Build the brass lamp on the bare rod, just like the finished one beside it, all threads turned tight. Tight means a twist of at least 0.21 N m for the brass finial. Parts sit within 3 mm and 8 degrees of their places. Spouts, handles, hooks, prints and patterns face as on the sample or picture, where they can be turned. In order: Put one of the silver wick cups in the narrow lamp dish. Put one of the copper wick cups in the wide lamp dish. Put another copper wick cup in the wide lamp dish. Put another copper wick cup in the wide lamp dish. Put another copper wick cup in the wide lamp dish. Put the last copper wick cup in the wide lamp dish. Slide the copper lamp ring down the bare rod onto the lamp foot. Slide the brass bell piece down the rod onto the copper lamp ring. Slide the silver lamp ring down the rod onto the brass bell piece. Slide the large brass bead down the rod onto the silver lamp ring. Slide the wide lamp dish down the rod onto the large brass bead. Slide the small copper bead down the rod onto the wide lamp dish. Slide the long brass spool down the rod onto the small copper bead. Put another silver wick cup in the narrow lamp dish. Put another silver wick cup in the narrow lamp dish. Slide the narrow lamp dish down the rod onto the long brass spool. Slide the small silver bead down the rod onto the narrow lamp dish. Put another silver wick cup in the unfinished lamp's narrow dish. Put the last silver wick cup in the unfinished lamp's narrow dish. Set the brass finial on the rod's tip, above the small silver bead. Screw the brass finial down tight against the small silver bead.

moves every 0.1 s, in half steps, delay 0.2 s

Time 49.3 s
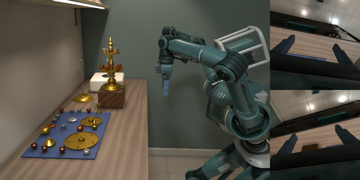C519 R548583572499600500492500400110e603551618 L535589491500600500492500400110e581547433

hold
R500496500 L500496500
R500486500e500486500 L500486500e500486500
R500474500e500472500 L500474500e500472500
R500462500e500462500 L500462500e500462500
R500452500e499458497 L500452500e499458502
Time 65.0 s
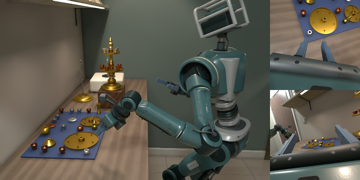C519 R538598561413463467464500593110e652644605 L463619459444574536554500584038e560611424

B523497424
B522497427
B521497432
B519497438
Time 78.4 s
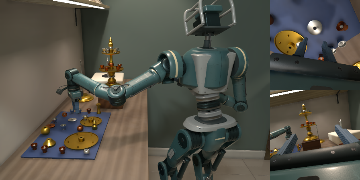C519 R554598615409463517518500598110e674645593 L416636544503600506444496583042e478598505

L487498510512466487500
L487498510512468487500
L485498509513468490500
L485498511515466491500
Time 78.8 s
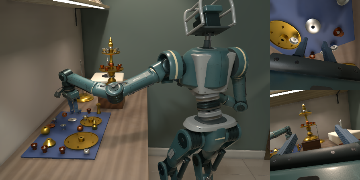C519 R554598615409463517518500598110e674645593 L413636546509598515426496568042e476596508

L485498511515466491500
L483498510515466491500
L484498508514466493500
L485498511516468493500
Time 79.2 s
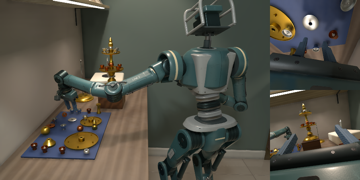C519 R554598615409463517518500598110e674645593 L410636548511595528412496547042e475596510

L483498510516468493500
L481498510516466493500
L481498510517466496500
L481498510516466498500
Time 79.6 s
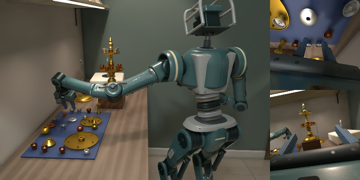C519 R554598615409463517518500598110e674645593 L406635551507590543402498520042e475597512

L481498510516466498500
L481496510517466500500
L479496509517466500500
L479496509516466502500
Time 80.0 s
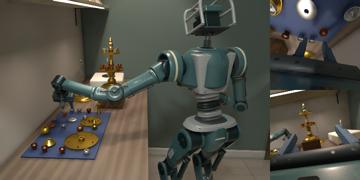C519 R554598615409463517518500598110e674645593 L402635553495584554400498494042e477602511

L479500509516466502500
L480504507516468502500
L483510506514474502500
L488516504508482501500
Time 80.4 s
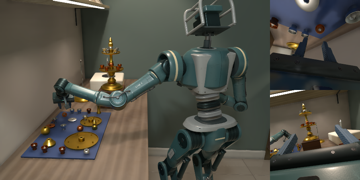C519 R554598615409463517518500598110e674645593 L397635554480577561405499469042e481609510

L495516502504492502500
L500510500502498501500
L500504500
hold
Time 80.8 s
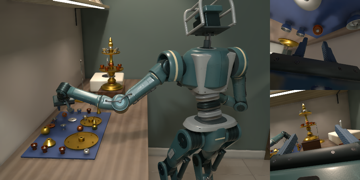C519 R554598615409463517518500598110e674645593 L395637555474574562408500461042e482612510

hold
L500506500
L499514497
L499522497498500499500
L500526500
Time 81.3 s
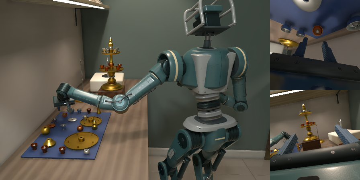C519 R554598615409463517518500598110e674645593 L395638555474574562408500461042e483612511

L500528500
L500528500
L500524500
L500518500
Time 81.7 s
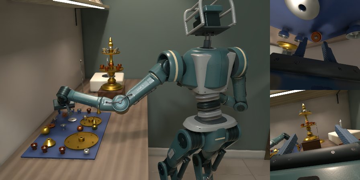C519 R554598615409463517518500598110e674645593 L395643555474574562408500461042e483613511

L500508500
hold
L500500500500500500480
hold
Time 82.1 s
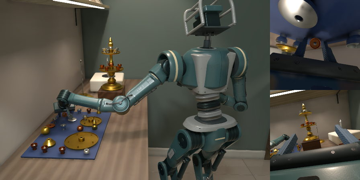C519 R554598615409463517518500598110e674645593 L395647555474574562408500461042e484614512

hold
hold
hold
hold
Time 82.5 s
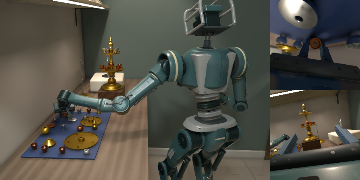C519 R554598615409463517518500598110e674645593 L395647555474574562408500461027e484614512

L500500500500500500494
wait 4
L500488500
L500476500
L501456498
L503444497498504499500
L508454490491514496500
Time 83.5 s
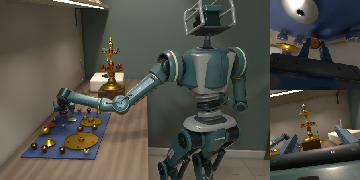C519 R554598615409463517518500598110e674645593 L395644555474574562408500461027e483613511

L516474483483524495500
L520492478479528494500
L521498474478530495500
L519502473478530495500
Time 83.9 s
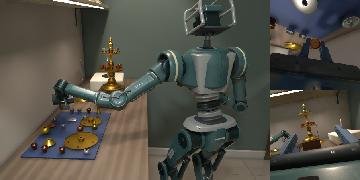C519 R554598615409463517518500598110e674645593 L398635552483580557404500473027e480607510

L520504472477528497500
L518504471477528497500
L516502470478530500500
L513502468478530500500
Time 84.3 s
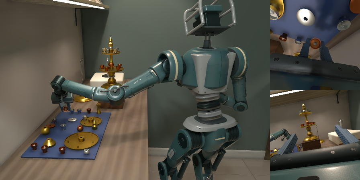C519 R554598615409463517518500598110e674645593 L402636546497589545400500494027e477600509

L509502467478530502500
L505498465480530502500
L504496465481530505500
L500494463480530507500
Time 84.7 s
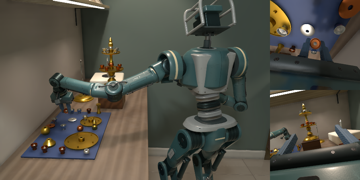C519 R554598615409463517518500598110e674645593 L405636538506596529402500520027e475593509

L499492461480530507500
L495490459482530508500
L494490457482530508500
L495490455482530508500
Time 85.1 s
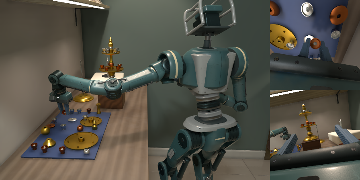C519 R554598615409463517518500598110e674645593 L404635531506599515408500539027e474591508

L495488453483530510500
L495490453484532513500
L496490451484532513500
L500490448486530514500
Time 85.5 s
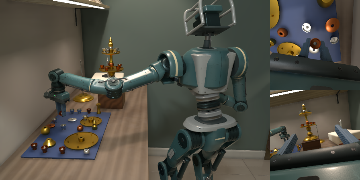C519 R554598615409463517518500598110e674645593 L403632521501600501419500559027e475590506

L500492446486530514500
L505494444486530514500
L510496444487530516500
L515500441489530517500
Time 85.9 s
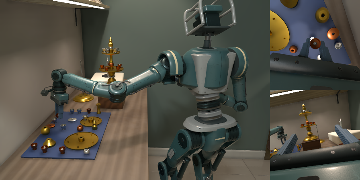C519 R554598615409463517518500598110e674645593 L403630510489599491435500576027e479592499

L520504441489530517500
L527510440490528520500e566538454
L536516439492528520500e576544455
L545524438492528520500e589556463
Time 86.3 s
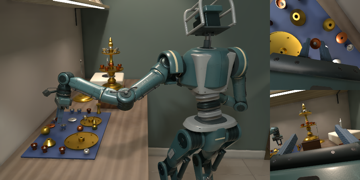C519 R554598615409463517518500598110e674645593 L407630497474596487454500589027e489598490

L550532440494528521500e597564474
L549534449494524519500e596554481
L543532457495520517500e584536484
L528528473496514509500e555522492
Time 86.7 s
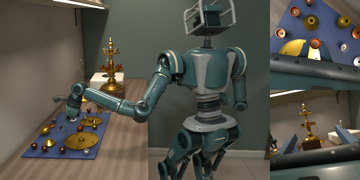C519 R554598615409463517518500598110e674644593 L418636483455589489475500597027e513612481

L512524487498506504500
L501514498
hold
hold
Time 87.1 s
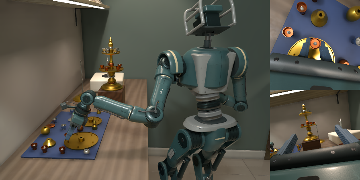C519 R554598615409463517519500598110e674644593 L421641479450586490481500598027e521615480

hold
L500500500
L501502498
L501506498
L500512500
L500518500
L500520500
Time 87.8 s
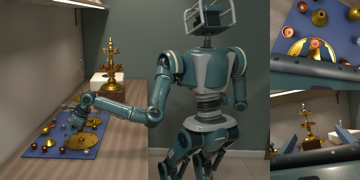C519 R554598615409463517518500598110e674644593 L422642479450586490481500598027e521616480

hold
L500504500
hold
hold
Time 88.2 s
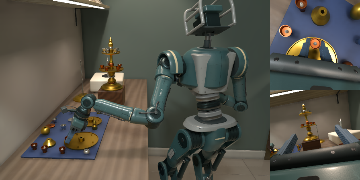C519 R554598615409463517518500598110e674644593 L421645479450586490481500598027e522616480

L500504500500500500511
hold
L500502500
hold
L500492500
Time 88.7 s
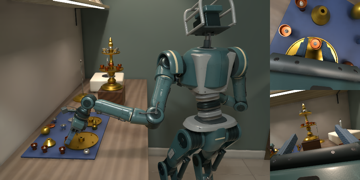C519 R554598615409463517518500598110e674644593 L422646479450586490481500598038e522617481

L500484500
L491470496502502501500
L475458492500506504500
L448462483499510508500
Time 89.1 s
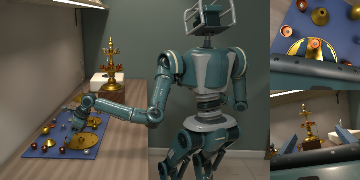C519 R554598615409463517518500598110e674644593 L421643479450586490481500598038e522616480

L421476472498516514500
L401486466500520517500
L396490464499522519500
L401492466499522519500
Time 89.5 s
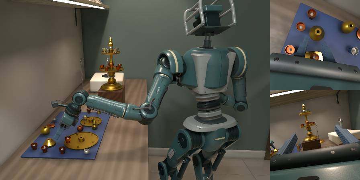C519 R554598615409463517518500598110e674644593 L408636474443582495491499600038e514611480

L413498469500518517500
L438506477499512513500
L468516487497506507500
L489516495498502504500
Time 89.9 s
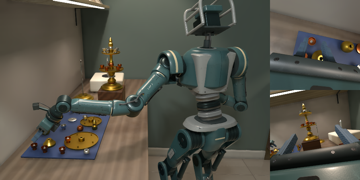C519 R554598615409463517518500598110e674644593 L388636467433574505506499600038e496603486

hold
hold
hold
L500508500
L500514500
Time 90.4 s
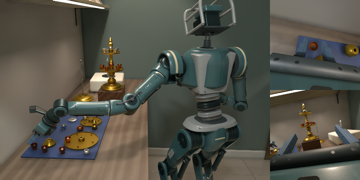C519 R554598615409463517518500598110e674644593 L386638467432573505507500600038e495603488

L500520500
L500524500e495512511
L500522500
L500516500
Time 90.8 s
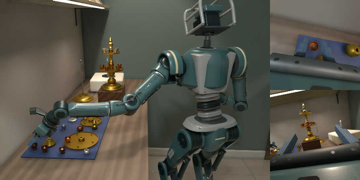C519 R554598615409463517518500598110e674644593 L386641467432573505507500600038e494604489

L501508498
hold
hold
L499500502500500500484
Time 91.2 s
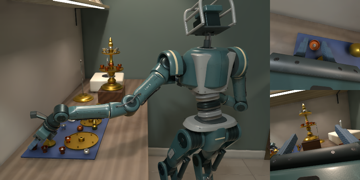C519 R554598615409463517518500598110e674644593 L386644467432573505507500600038e494605490

hold
hold
hold
hold
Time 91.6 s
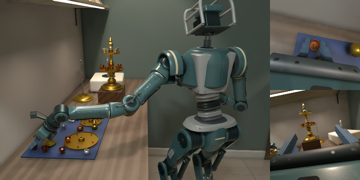C519 R554598615409463517518500598110e674644593 L386644467432573505507500600028e494605490

L500500500500500500494
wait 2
L500490500
L503478499
L514462502500502500500
L532452506
L556452510500504500500
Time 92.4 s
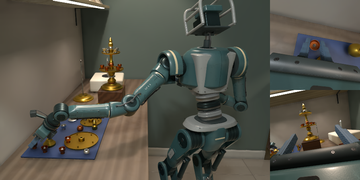C519 R554598615409463517518500598110e674644593 L386642467432573505507500600028e494605489

L578458515500506500500e577528464
L593472516502506501500e587536471
L598484518502506501500e591536477
L602494520501506498500e593532484
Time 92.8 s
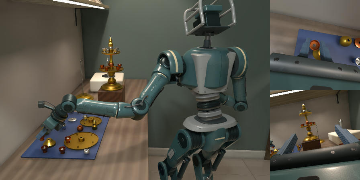C519 R554598615409463517519500598110e674644593 L400631469432573506510501599028e511610480

L605498519501508498500e593530490
L603500518
L602504520502506501500
L599514521500508500500
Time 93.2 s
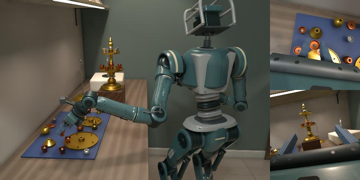C519 R554598615409463517519500598110e674645593 L422629473432573509514501599028e531616478

L596524519501508498500
L580534515503506499500e577524527
L562536512e562524529
L536534506e537518521
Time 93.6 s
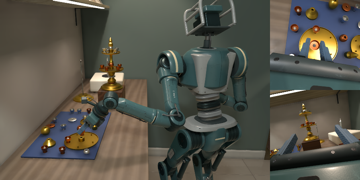C519 R554598615409463517518500598110e674644593 L443632477433573512519501598028e551621481

L514526503500502500500
L502514501
hold
hold
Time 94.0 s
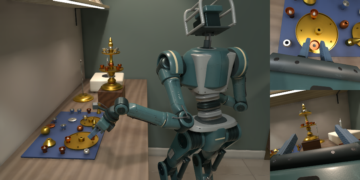C519 R554598615409463517519500598110e674645593 L450638478433573513520500598028e556624484

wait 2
L498500499
L498504499
L500510500
L500518500
